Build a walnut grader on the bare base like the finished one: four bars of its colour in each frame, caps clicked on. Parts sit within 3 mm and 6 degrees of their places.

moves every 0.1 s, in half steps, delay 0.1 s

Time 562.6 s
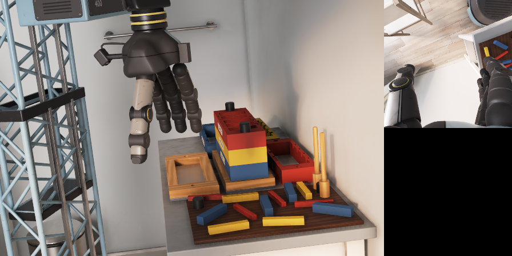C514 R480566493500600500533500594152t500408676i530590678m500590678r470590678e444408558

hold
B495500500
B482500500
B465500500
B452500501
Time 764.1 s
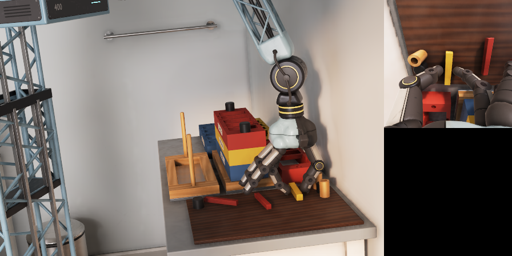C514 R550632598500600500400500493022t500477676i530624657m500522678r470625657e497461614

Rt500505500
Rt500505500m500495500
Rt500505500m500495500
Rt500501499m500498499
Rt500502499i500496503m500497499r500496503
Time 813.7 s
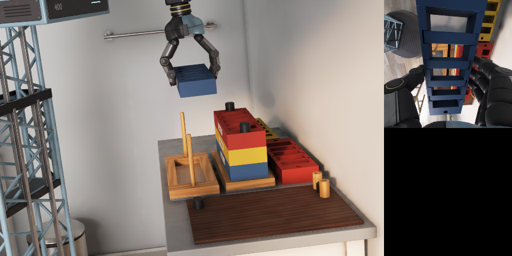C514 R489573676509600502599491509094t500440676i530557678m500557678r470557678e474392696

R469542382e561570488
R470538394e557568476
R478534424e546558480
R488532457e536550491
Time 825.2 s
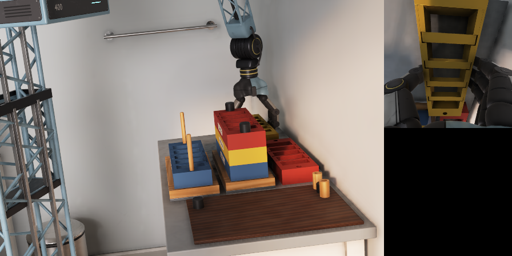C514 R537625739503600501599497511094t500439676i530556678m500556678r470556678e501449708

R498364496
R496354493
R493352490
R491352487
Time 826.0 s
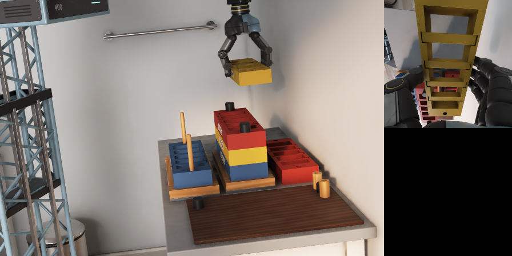C514 R532572731503600501599496511094t500439676i530556678m500556678r470556678e485403690

R430478389e470448443
R427506382e482468449
R422524378e491484453
R424526377e493488459
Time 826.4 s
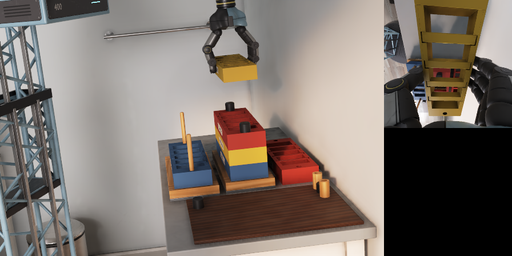C514 R518571708503600501599497510094t500439676i530556678m500556678r470556678e480395680

R423524380e495490462
R425522379e497494466
R423524380e500500469
R424524377498502501500e505506469
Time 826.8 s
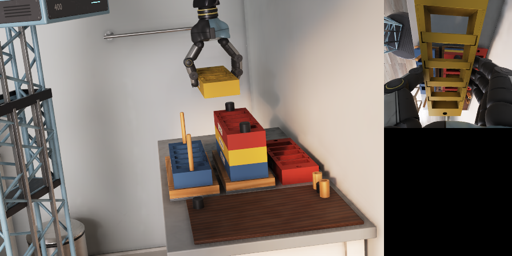C514 R504576683503600501599497510094t500439676i530556678m500556678r470556678e480394673

R423524380
R424524381
R428522389
R438522401
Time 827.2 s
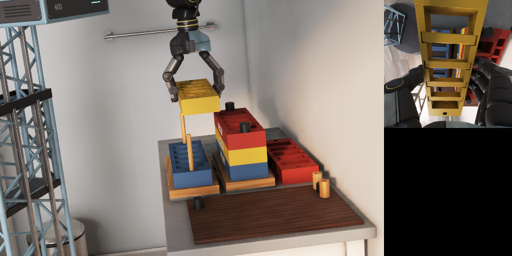C514 R489582660503600501599497510094t500439676i530556678m500556678r470556678e482397666

R458524433
R479526466
R493516490498502501500
hold
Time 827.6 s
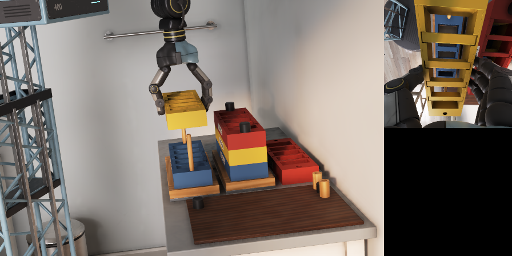C514 R483587650502600501600497509094t500439676i530556678m500556678r470556678e487402664

hold
hold
hold
hold
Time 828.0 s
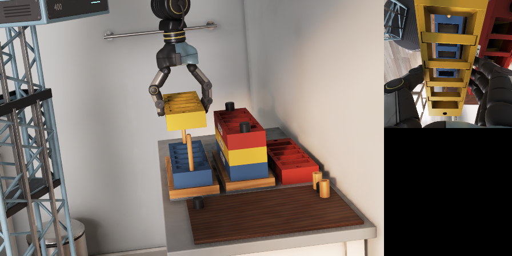C514 R483586650502600500600498509094t500439676i530556678m500556678r470556678e487402664

hold
R500510500500498500500
R503520501
R503520501
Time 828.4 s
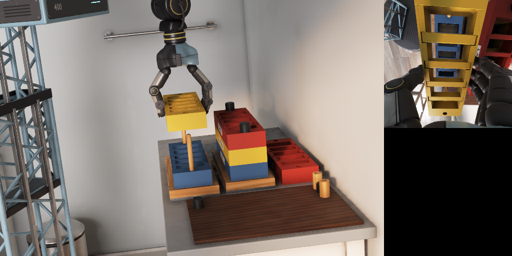C514 R483589650502600500599498510094t500439676i530556678m500556678r470556678e488405665

R503512501
R497510499
R497512499
R500516500e512520512
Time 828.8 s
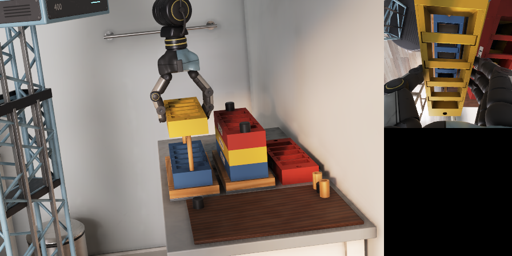C514 R483592650502600500599498510094t500439676i530556678m500556678r470556678e491408666

R500516500e512522514
R498510501
R500502500
hold
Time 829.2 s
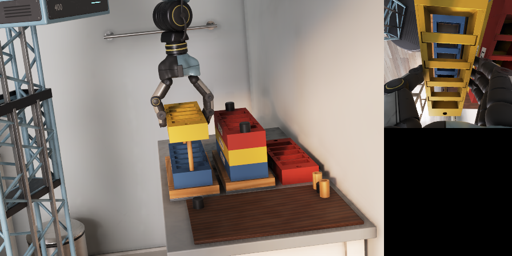C514 R483594650502600500599498510094t500439676i530556678m500556678r470556678e492411668

hold
hold
R500512500
R500530500
R500556500
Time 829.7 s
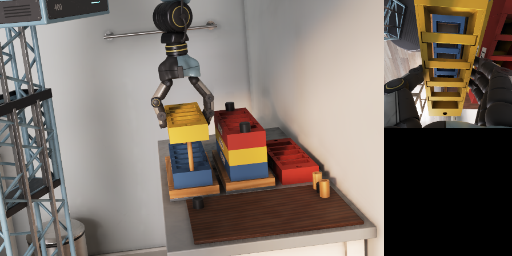C514 R483597650502600500599498510094t500439676i530556678m500556678r470556678e494414669

R500570500
R499572498
R499560498500502500500
R499540498
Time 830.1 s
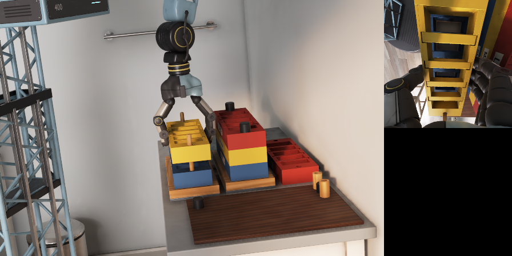C514 R484611650502600500600498509094t500439676i530556678m500556678r470556678e501430672

R500526500
R500510500
R500504500t500523499i500487500m500487500r500487500
Rt500508500i500496500m500496500r500496500
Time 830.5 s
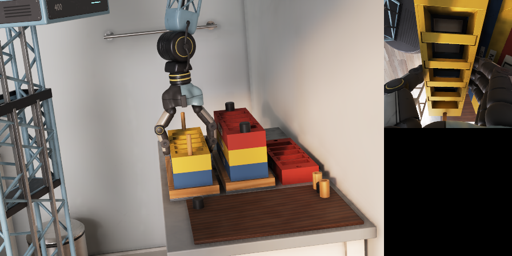C514 R484615650502600500600498509094t500439676i530556678m500556678r470556678e503434673

Rt500499500i500501500m500501500r500501500
hold
Ri500501500m500501500r500501500
Rt500500501i500501500m500501500r500501500
Rt500498500i500503500m500503500r500503500
Rt500494500i500507500m500507500r500507500
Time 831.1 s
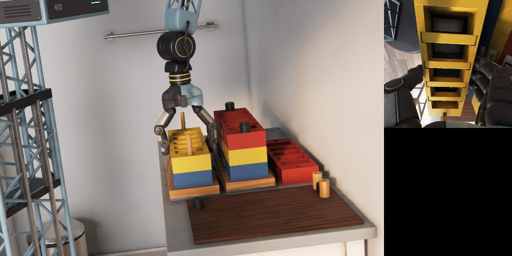C514 R484615650502600500600498509100t500436676i530559678m500559678r470558678e503434673

Rt500493500i500508500m500508500r500508500
Rt500496500
Rt500499500
hold
hold
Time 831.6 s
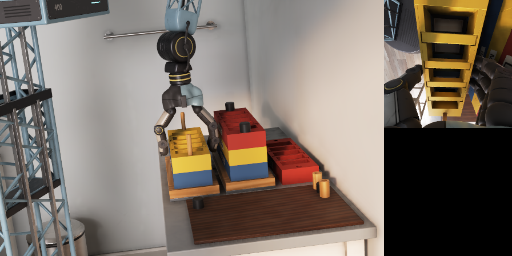C514 R484615650502600500600498509111t500431676i530566678m500566678r470566678e503434673

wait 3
R499482498
R500460500e484456499
R500428500e470422502
R503404501500498500500e453398499
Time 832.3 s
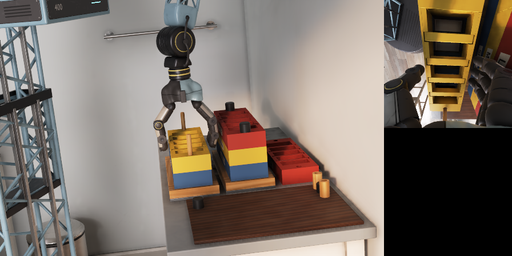C514 R484608650502600500600498509111t500431676i530566678m500566678r470566678e500426673

R512392501502494499500e441384498
R519396502500490500500e435386490
R525406506500488500500t500502500i500499500m500499500r500499500e433394473
R529434506500486500500
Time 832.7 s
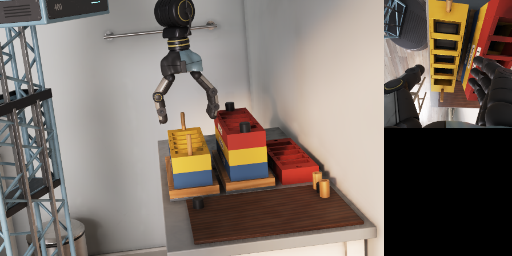C514 R487587651503600500599497515111t500432676i530566678m500566678r470566678e488404671

R531464505502484499500t500501500
R533484504502484499500
R533488508501484497500
R531486509499484498500
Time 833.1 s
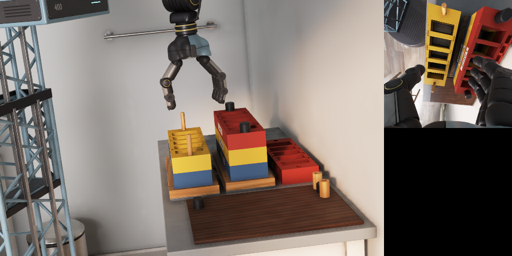C514 R493581652504600501597496525110t500432676i530566678m500566678r470566678e483397663

R531486509499484498500
R533486504502484499500
R542492508502478499500
R560498517503468496500e489516396
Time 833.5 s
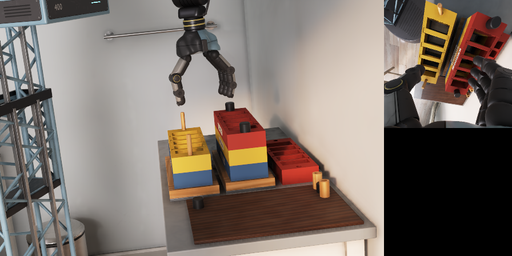C514 R500579654504600501593496537110t500432676i530566678m500566678r470565678e479396648

R573506527503460496500e501528420
R579512535503456496500e509542427
R592512546505446496500e511554419
R601514560506436495500e519570415
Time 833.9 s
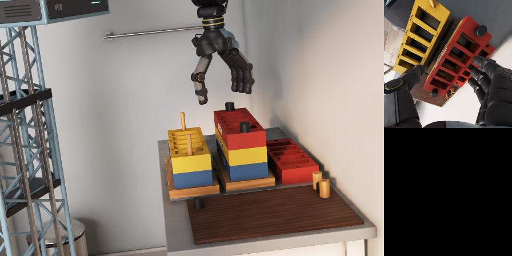C514 R516581661505600504577493564110t500432676i530566678m500566678r470565678e480403632

R603514574506430495500e525582428
R599516588506430495500e532588447
R591516596506430495500e538594464
R581520603507432496500
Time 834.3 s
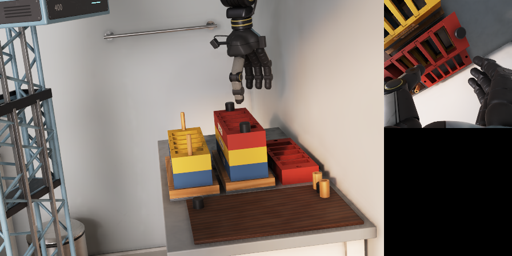C514 R535584678504599511538489592110t500432676i530566678m500566678r470565678e486421620

R572530610507434496500
R560552609507440496500
R542586586505452497500e553620530
R527616556504470498500e546622531
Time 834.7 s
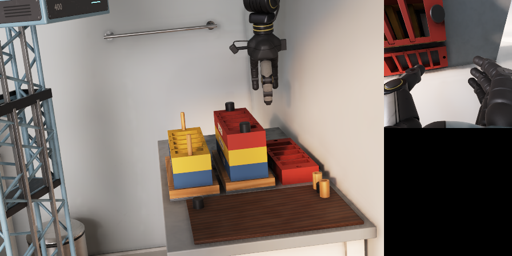C514 R547594698499599515498485599110t500432676i530566678m500566678r470565678e497443623

R513628527502484499500e536614529
R506618513
R500590504501498497500
R498556501
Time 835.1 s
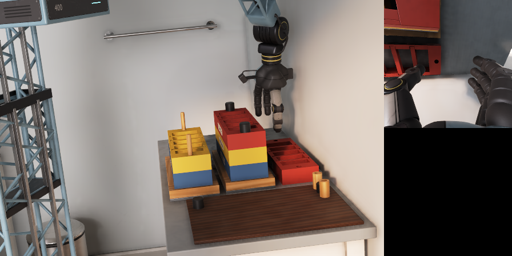C514 R549616703497599516490484598110t500432676i530566678m500566678r470565678e503463628

R498526496
R498508496
hold
hold
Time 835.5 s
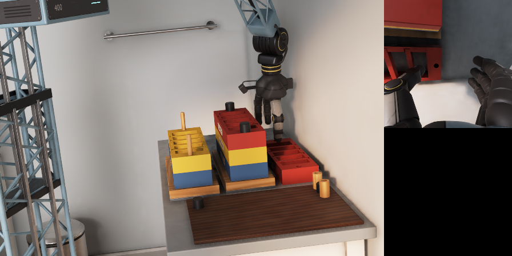C514 R549620702498599516490484598110t500432676i530566678m500566678r470565678e503465629

hold
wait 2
R500512500
R501524502
R501534502498500501500
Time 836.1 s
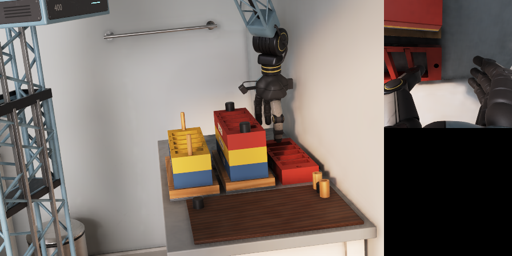C514 R549622702498599516490484598110t500432676i530566678m500566678r470565678e504467630

R501532502
R498520501
R498506501
R499500512
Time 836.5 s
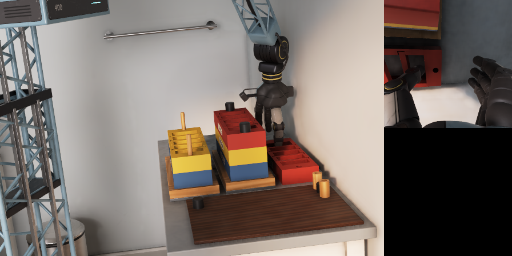C514 R549626703498599516490484598110t500432676i530566678m500566678r470565678e504470631

R498500528e505506515
R497500544
R495500554t500502500
R494500556
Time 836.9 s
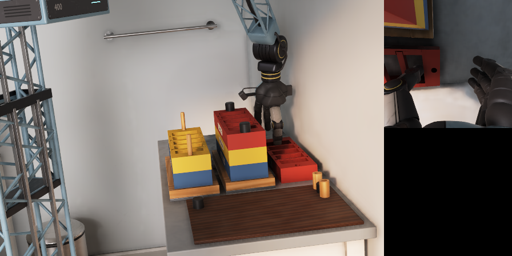C514 R549626710498599515490485598111t500431676i530566678m500566678r470565678e506471636

R494500556t500503500
R494498556
R494498556t500503500
R494498556t500503500e508504539
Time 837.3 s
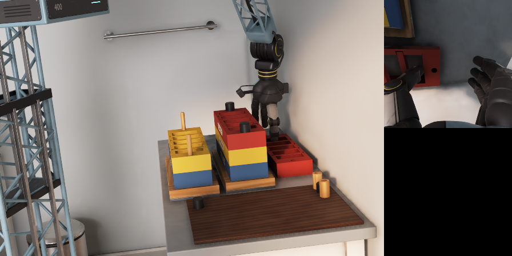C514 R547626721498599515490485598110t500432676i530566678m500566678r470565678e508471645

R496500555t500503500e507508537
R495500554t500503500e506510535
R496498555
R494498556
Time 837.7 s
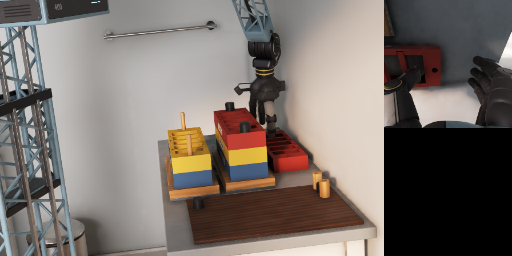C514 R546626733498599515490485598109t500433676i530566678m500566678r470565678e509472653

R496498555502500499500
R495500554
R495500554t500503501
R495498549
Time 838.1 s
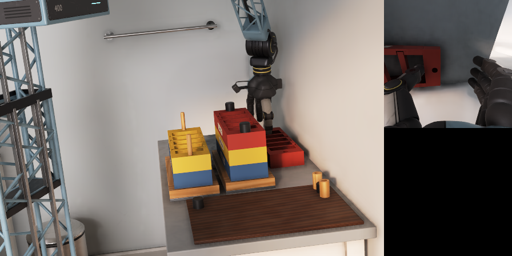C514 R545626742498599516490484598109t500433676i530566678m500566678r470565678e510473661

R497500539
R497500521
R499498507t500502500
R500484500
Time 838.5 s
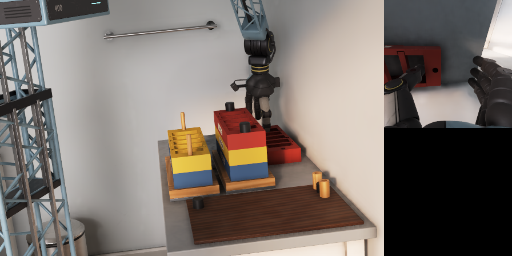C514 R545626748498599516490484598108t500434676i530566678m500566678r470565678e510473665

R501470497t500501500
R501462497e499474489
R498466496t500499500e498476487
R499478498e498486487
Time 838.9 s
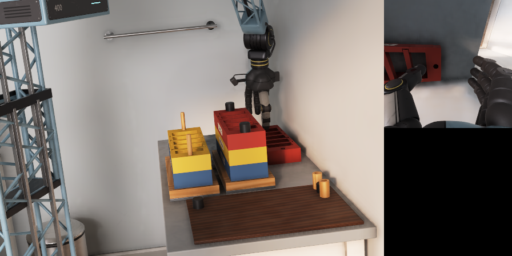C514 R545620748498599516490484598108t500434676i530566678m500566678r470565678e510468664

hold
Rt500499500
hold
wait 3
R500484500
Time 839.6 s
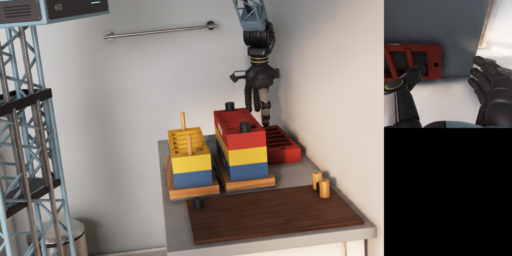C514 R545619747498599516490484598108t500434676i530566678m500566678r470565678e510468663

R498468496500502500500
R490448489500512500500
R478444477498524501500t500501500i500498500m500498500r500498500
R465462464498540501500t500503500m500497500e487410520
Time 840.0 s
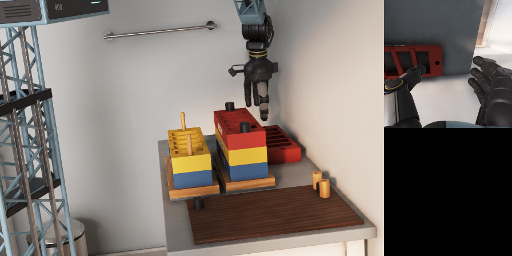C514 R543610745500599516498484599108t500434676i530565678m500565678r470565678e509458662

R456492450496552502500t500501500m500498500r500499500e484408550
R458512445496560502500r500499500e483420566
R466514445496562502500t500499500e484438568
R476514443496564502500e485454565
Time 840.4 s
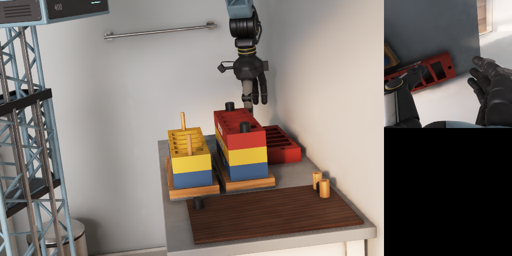C514 R535610735505599513536486592106t500435676i530564678m500563678r470564678e506442673

R488514444496564502500e485464565
R498514445496564502500e488476557
R508514447496564502500e490486547
R517514447497564504500e496498529
